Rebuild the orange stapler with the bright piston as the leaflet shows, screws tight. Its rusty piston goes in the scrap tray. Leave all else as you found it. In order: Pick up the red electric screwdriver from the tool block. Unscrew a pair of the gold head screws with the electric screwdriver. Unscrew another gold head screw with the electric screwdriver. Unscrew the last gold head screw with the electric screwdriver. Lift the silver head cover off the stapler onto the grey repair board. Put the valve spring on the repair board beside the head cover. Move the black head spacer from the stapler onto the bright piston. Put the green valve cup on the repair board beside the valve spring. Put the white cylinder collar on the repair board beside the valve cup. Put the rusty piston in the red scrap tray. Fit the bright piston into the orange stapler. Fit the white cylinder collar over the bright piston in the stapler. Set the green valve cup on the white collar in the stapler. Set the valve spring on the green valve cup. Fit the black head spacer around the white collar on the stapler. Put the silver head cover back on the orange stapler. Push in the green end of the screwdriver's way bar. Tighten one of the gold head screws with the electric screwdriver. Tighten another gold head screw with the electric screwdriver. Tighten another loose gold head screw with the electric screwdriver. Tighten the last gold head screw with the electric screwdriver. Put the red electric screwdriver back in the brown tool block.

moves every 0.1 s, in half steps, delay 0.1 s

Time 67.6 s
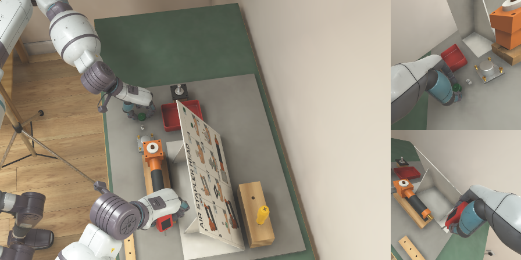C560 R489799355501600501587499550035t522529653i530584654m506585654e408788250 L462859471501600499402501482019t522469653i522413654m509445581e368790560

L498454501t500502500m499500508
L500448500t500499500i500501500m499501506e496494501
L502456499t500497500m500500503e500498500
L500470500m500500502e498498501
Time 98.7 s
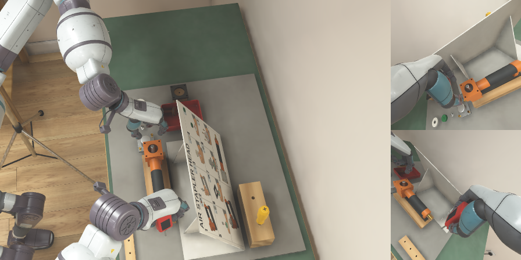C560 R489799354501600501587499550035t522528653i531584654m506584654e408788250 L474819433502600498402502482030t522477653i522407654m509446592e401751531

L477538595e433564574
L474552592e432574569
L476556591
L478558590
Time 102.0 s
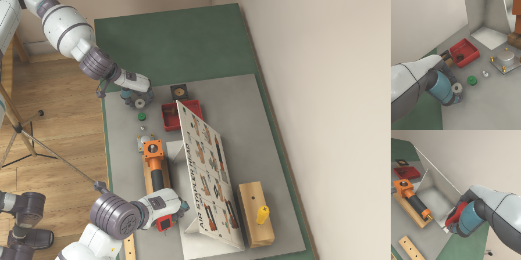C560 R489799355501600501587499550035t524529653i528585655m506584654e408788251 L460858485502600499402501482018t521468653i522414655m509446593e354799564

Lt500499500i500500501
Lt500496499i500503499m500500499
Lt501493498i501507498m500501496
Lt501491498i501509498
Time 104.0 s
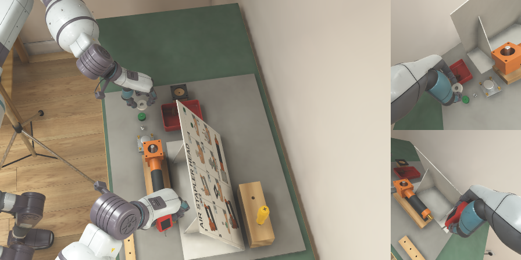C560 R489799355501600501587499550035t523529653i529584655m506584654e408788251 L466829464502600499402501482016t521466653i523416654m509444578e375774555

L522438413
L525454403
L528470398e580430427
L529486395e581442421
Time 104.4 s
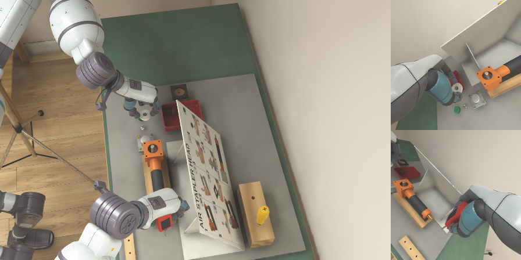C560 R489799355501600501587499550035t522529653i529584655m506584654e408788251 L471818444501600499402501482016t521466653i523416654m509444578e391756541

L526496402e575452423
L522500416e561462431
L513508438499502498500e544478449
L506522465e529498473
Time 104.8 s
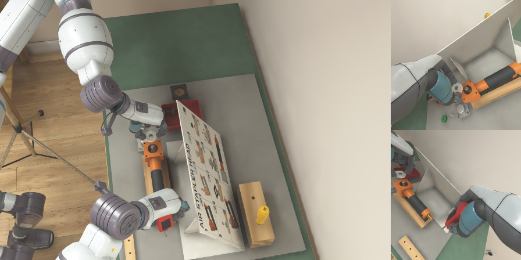C560 R489800354501600501587499550035t522529653i529584655m506584654e408788251 L476819426501600500402501482016t521466653i523416654m509444578e405748526

L505522486
L500514497
hold
hold
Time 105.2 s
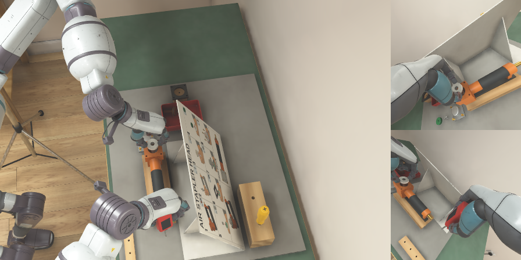C560 R489799355501600501587499550035t522529653i529584655m506584654e408788251 L477822424502600499402501483016t521466653i523416654m509444578e407749525

hold
hold
L500502500501500502500
L500506500
L499514498500498503500
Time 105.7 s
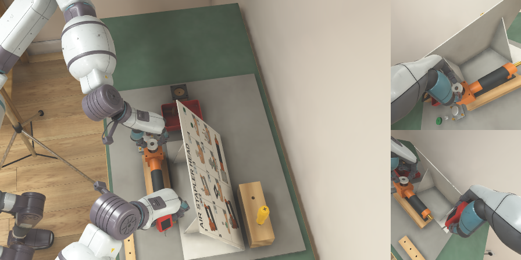C560 R489799355501600501587499550035t522529653i529584655m506584654e408788251 L477822424501600499402501483016t521466653i523416654m509444578e407749524

L499518498
L500516500
L500512500
L500512500
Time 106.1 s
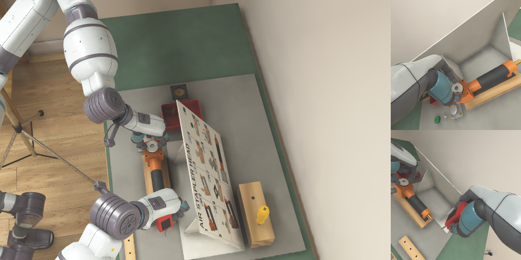C560 R489799355501600501587499550035t522529653i529584655m506584654e408788251 L477825423500600499402500482016t521466653i523416654m509444578e408749524

L500510500
L500506500
hold
hold
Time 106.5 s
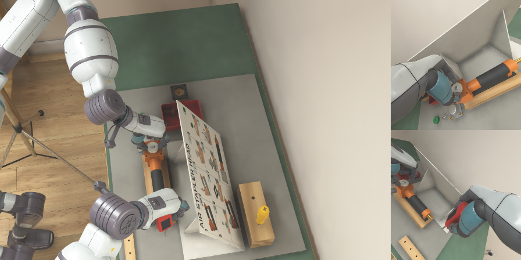C560 R489799355501600501587499550035t522529653i529584655m506584654e408788251 L477827423500600499402500482016t521466653i523415654m509444578e409750524

L500504500
L500504503
hold
L500504500
L500506500
L500506500
L500506500
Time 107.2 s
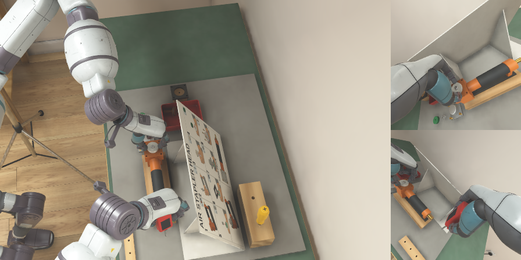C560 R489799355501600501587499550035t522529653i529584655m506584654e408788251 L477827424500600499402500482016t521466653i523415654m509444578e409750524

hold
hold
L500498500
L500490500
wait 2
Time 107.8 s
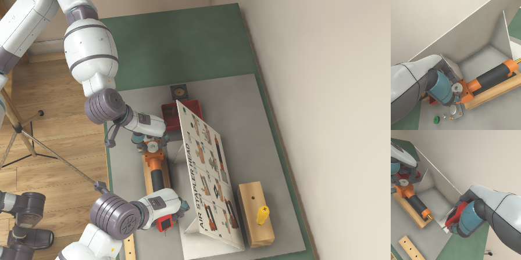C560 R489799355501600501587499550035t522529653i529584655m506584654e408788251 L477826424500600499402500482016t521466653i523415654m509444578e408749524

L500498500
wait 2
Lt503491498
L499500498503500500500
hold
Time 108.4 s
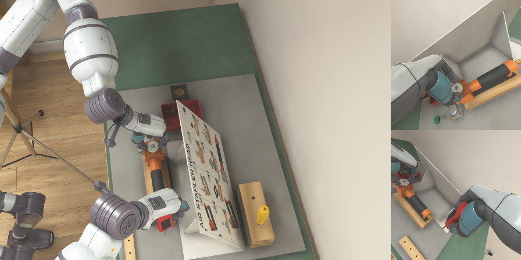C560 R489799355501600501587499550035t522529653i529584655m506584654e408788251 L477826424500600499402500482016t522466653i523415654m509444578e408749523

L499502498504500499500
L500504500
L500506500503502500500
L500508500503502500500t500491498
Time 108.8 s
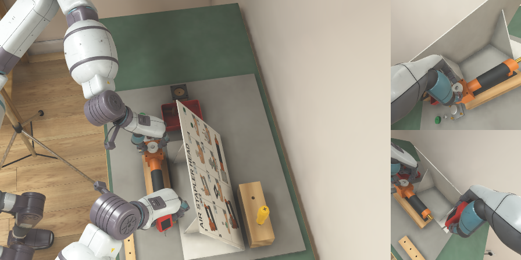C560 R489799355501600501587499550035t522529653i529584655m506584654e408788251 L477826423500600502402500482016t523466653i523415654m509444578e409748522

L499508498503500500500
hold
hold
L500506500
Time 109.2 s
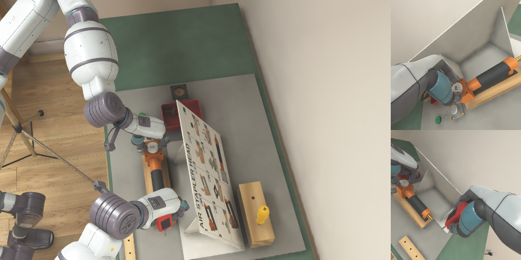C560 R489799355501600501587499550035t522529653i529584655m506584654e408788251 L477827423500600503402501482016t522466653i523415654m509444578e410748521

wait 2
L498506501
Rt501537487
hold
L500508500
L500510500
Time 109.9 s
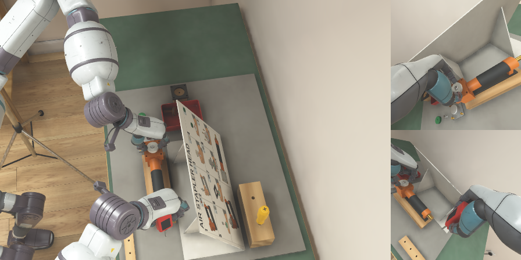C560 R489799355501600501587499550035t521529653i529584655m506584654e408788251 L477827424500600503402501482016t522466653i523415654m509444578e410748522

hold
hold
L500500500
L500494500
L500494500
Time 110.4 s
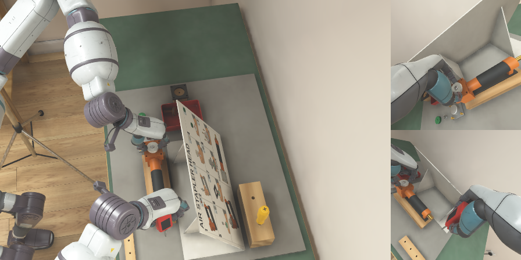C560 R489799355501600501587499550035t521528653i529584655m506585654e408788251 L477827423500600503402500482016t522466653i523415654m509444578e410748522

hold
hold
hold
L500500500501500502500
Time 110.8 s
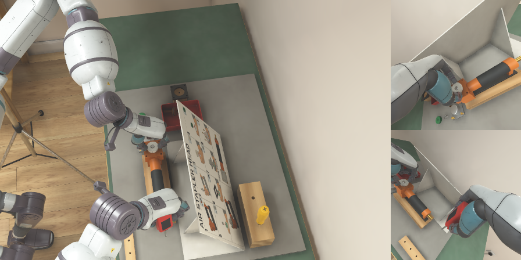C560 R489799355501600501587499550035t521528653i529584655m506585654e408788251 L477826423500600503402500482016t522466653i523415654m509444578e409747522

hold
L500500500502500503500
L500500500
L502500499502500503500
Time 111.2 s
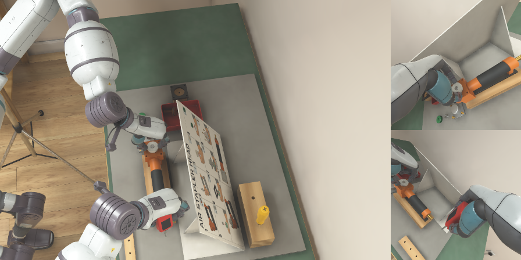C560 R489799355501600501587499550035t521528653i529584655m506585654e408788251 L477826423498600505402499482016t522466653i523415654m509444578e410747521

hold
L500500500502500503500e506504495
L500502500
L500502500502500503500
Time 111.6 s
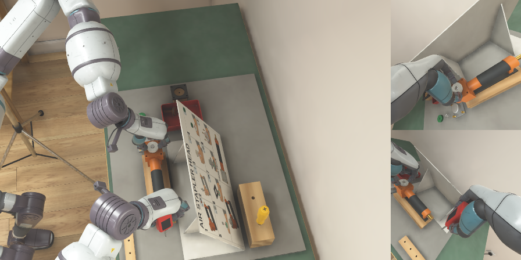C560 R489799355501600501587499550035t521528653i529584655m506585654e408788251 L477826423496600506402497482016t522466653i523415654m509444578e411747520

L500502500
Rt503538487 L499504498504500502500
L500508500
hold
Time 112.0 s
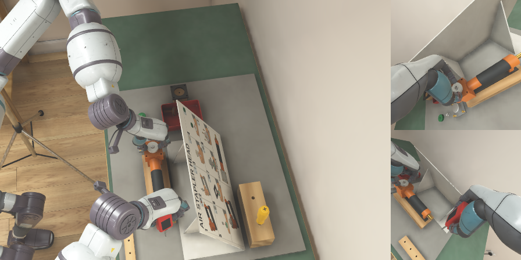C560 R489799355501600501587499550035t521529653i529584655m506585654e408788251 L477827423495600508402496482016t522466653i523416654m509444578e412746518

L500506500
Lt500491498
Lt499497500i500504500m500500502
Lt500498500i500503500
Lt500499500i500501500m500500501
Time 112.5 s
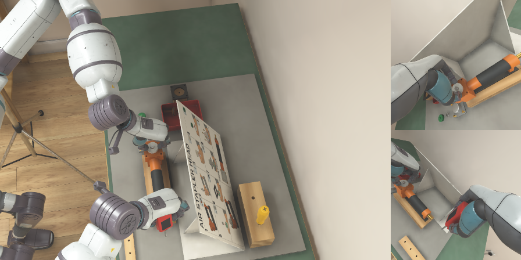C560 R489799355501600501587499550035t521529653i529584655m506585654e408788251 L477827423495600508402496482014t521465653i523417654m509444579e412746518

Lt501500500i500500499m500500499
Li500499500
Lt501501500i500499500
Li500498500m500500499
Lt500504500i499496500
Lt500510500i499491500m500501504
Lt500512500i498488501m500502508
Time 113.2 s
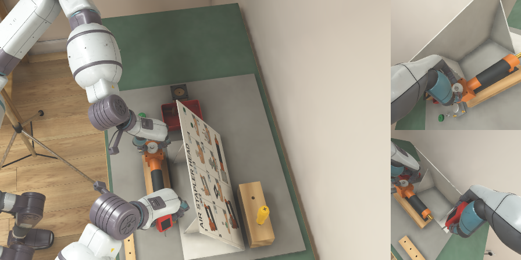C560 R489799355501600501587499550035t521529653i529584655m506585654e408788251 L477827423495599508402496482017t522467653i523416654m509444578e412746518

Lt500507500i498488501m500501510
Li499490501m499500509
Rt504538487 Li500501500
Li501505500m500500504
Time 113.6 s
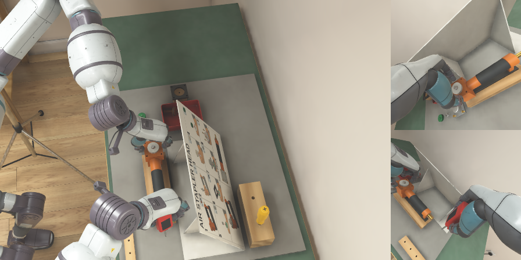C560 R489799355501600501587499550035t521529653i529584655m506585654e408788251 L477828423494599508402496482033t521477653i521402655m509446590e412747518

Lm500500502
hold
hold
hold
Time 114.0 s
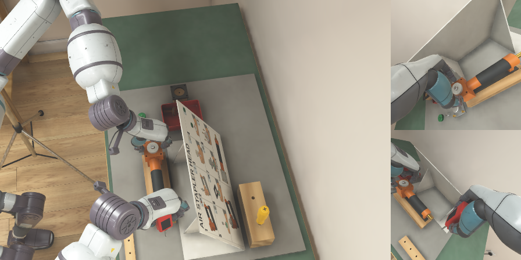C560 R489799355501600501587499550035t522529653i529584655m506584654e408788251 L477828423494599508402496482031t521477653i522406655m508446593e412747518

L500480500i500502500
L498460504t500496500i500505500
L495452519
L487460540497500500500t500499500i500502500
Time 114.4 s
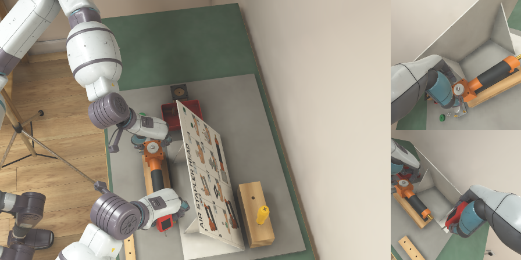C560 R489799355501600501587499550035t522529653i529584655m506584654e408788251 L477822424494599508402496482027t522475653i522409655m508446593e409744520

L483476563496498498500t500496499i500505499m500500499e450522563
L478494580496498498500t500499500i500501500m500500501e441538578
L476524584496500498500t500499500i500503500m500499500e440554580
L476550581495500496500t500501501i500498501m500500501e442566576
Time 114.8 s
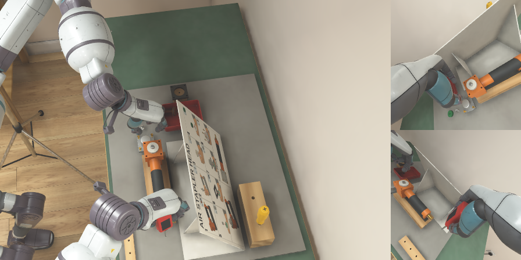C560 R489799355501600501587499550035t522529653i529584655m506584654e408788251 L473819438496600505402497482023t522473653i522412655m508446593e397752535

L476568578495500496500i500499500e443576574
L478572580495500496500e436580571
L474574582496500498500e431588568
L474572582496500498500
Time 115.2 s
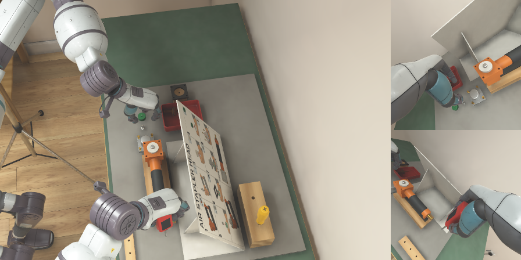C560 R489799355501600501587499550035t522529653i529584655m506584654e408788250 L468833455499600501402499482024t522473653i522412655m508446593e383769550

L477568575495500496500
L480562566
L485554544499500498500
L494542522
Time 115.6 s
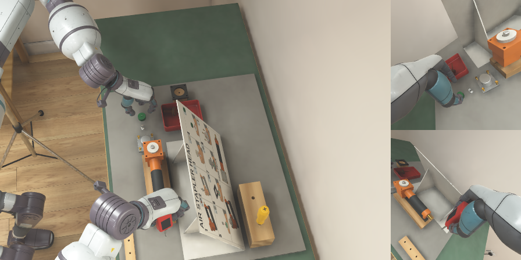C560 R489799355501600501587499550035t522529653i529584655m506584654e408788250 L463846469500600499402500482024t522473653i522411655m508446593e371783558

L498524507
hold
L500500500
hold
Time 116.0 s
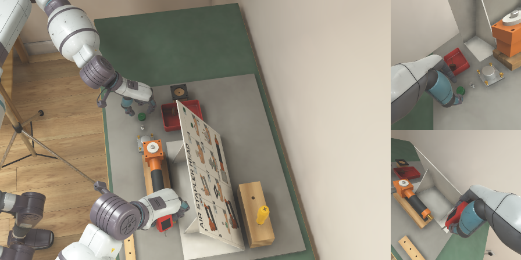C560 R489799355501600501587499550035t522529653i529584655m506584654e408788250 L462852471501600499402500482024t522473653i522411655m508446593e368786560

L500502500
L499516498499500498500
L500528497
L499532498
L500526500
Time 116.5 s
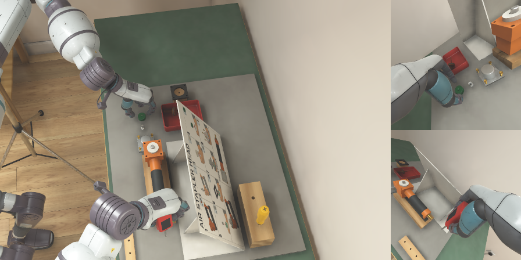C560 R489799355501600501587499550035t522529653i529584655m506584654e408788251 L462855471501600498402501482024t522473653i522411655m508446593e368787560

L499516498
hold
L498500501t500499500
hold
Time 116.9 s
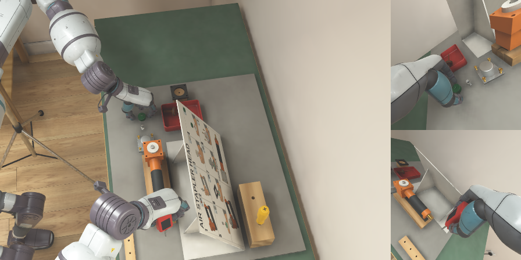C560 R489799355501600501587499550035t522529653i529584655m506584654e408788251 L463859471501600498402501482024t521473653i522411655m508446593e369787560

Lt500497500i500502500
Lt499494500i500505500
hold
Lt500494500i501505500
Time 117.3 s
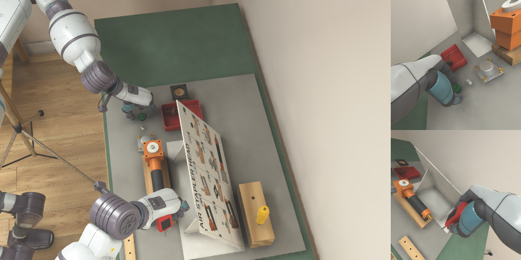C560 R489799355501600501587499550035t522529653i529584655m506584654e408788250 L462859471501600498402501482019t521470654i522414655m508446593e368788560

Lt500494500i500505500
Li500505500
Lt500494499i500505500
Lt500497499i500502500
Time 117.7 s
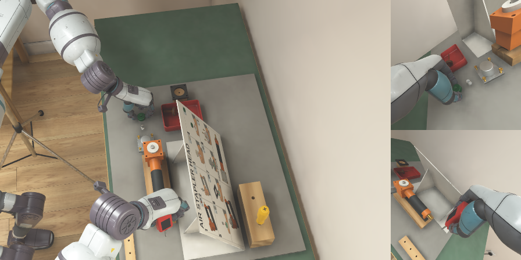C560 R489799355501600501587499550035t522529653i529584655m506584654e408788250 L462859471501600498402501482013t521466654i523419655m508446593e368788560

Lt501493498i501505498m500500498
Lt501490497i501509497m500501496
hold
Li501509498m500500496
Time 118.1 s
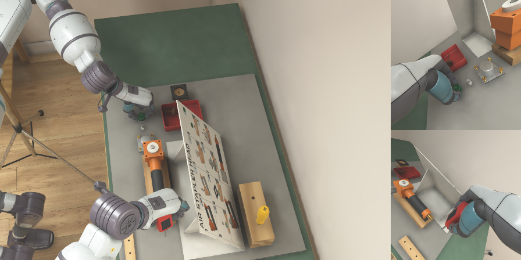C560 R489799355501600501587499550035t522529653i529584655m506584654e408788250 L462859471501600498402501482011t521464653i523420655m509446591e368788560

Lm500500496
Lm500500496
Lm500500496
L500498500
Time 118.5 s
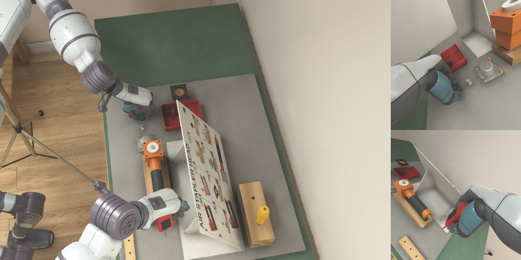C560 R489799355501600501587499550035t522529653i529584655m506584654e408788250 L462859471501600498402501482010t521464653i523420655m509446586e368788560

L500484497t501491498m500500496
L501466494
L505454481m500500497
L511448462m500499498
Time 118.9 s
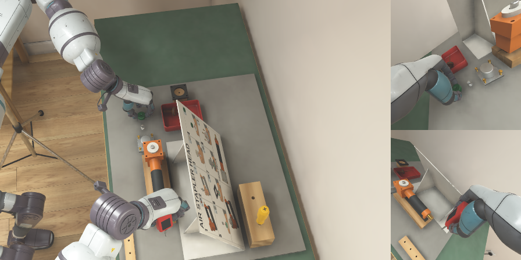C560 R489799355501600501587499550035t522529653i529584655m506584654e408788251 L463854470501600498402501482010t521464653i523420655m509446581e370785559

L518440444e555444471
L521430431m500498498e567434456
L523426425e568426451
L522424423e565424446
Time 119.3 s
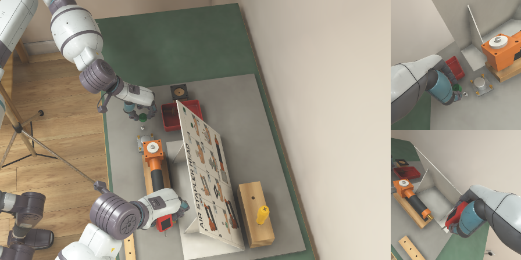C560 R489799355501600501587499550035t522529653i529584655m506584654e408788251 L467841458501600498402501482011t521464653i523420655m509444579e383771551

L519426423e559426442
L520426424e556428438
L522434420e555432433
L524446419e554438429
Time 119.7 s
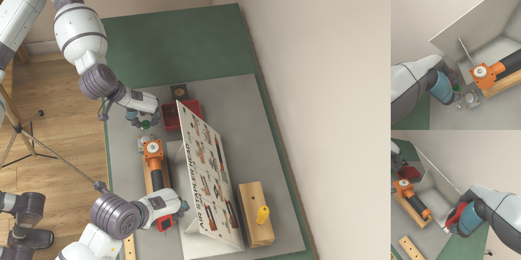C560 R489799355501600501587499550035t522529653i529584655m506584654e408788251 L471824441501600498402501482012t521464653i523420655m509444578e395755538

L522468423e552452433
L518490431e550468440
L512514453e539488458
L507524477e524502479
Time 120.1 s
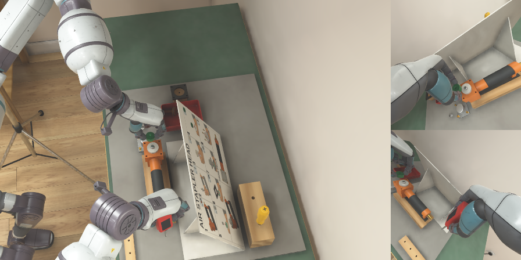C560 R489799354501600501587499550035t522529653i529584655m506584654e408788251 L476819425501600498402501482012t521464653i523420655m509444578e405748526

L502518493499500498500
hold
hold
hold
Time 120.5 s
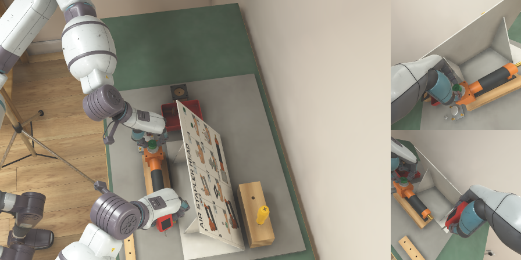C560 R489799355501600501587499550035t522529653i529584655m506584654e408788251 L477822424501600498402501482012t521464653i523420655m509444578e407748525

L499502498500500497500
L498504497
L499506498500500497500
L500508500
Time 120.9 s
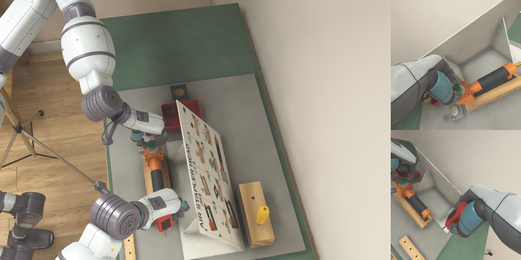C560 R489799355501600501587499550035t522529653i529584655m506584654e408788251 L476823423503600498402503482012t521464653i523420655m509444578e407748525

Rt505538487i500476492m501486494 L498512501
L498514501
hold
L500502500
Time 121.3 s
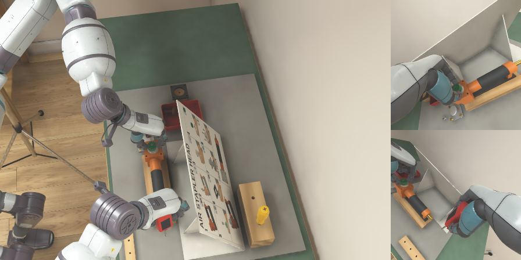C560 R489799355501600501587499550035t523528653i530584655m506584654e408788251 L476825423503600498402503482012t521464653i523420655m509444578e407749525

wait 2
L500502500t501496499i501505499
Lt501500500i500501500
Lt500501500i500499500
L500502500
Lt500501500i500499500
Lt500501500i500499500
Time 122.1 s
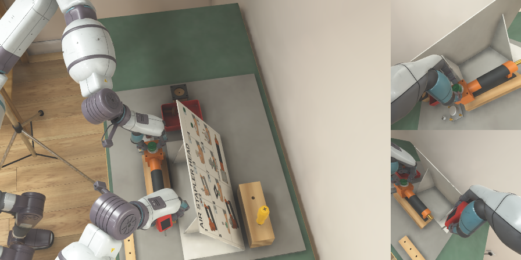C560 R489799355501600501587499550035t523528653i530584655m506584654e408788251 L476826423503600498402503482014t521465653i523418655m509444578e408749524

Lt500505500i499495500m500500501
L500496500t500507500i499493500m500501506
L500478500i499495500m500500507
L498460501m500500507
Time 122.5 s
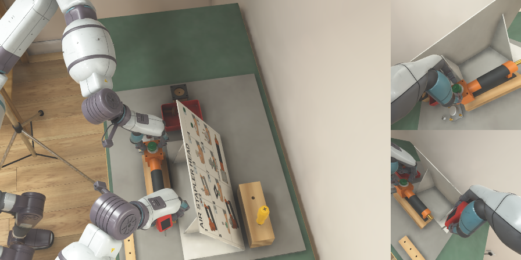C560 R489799355501600501587499550035t523528653i530584655m506584654e408788251 L477824423503600498402503482023t521472653i522412655m509445583e407749524

L496454511m500500507
L493462523m500500503
L487482542m500500503e468516537
L482508556m500500502e463534551
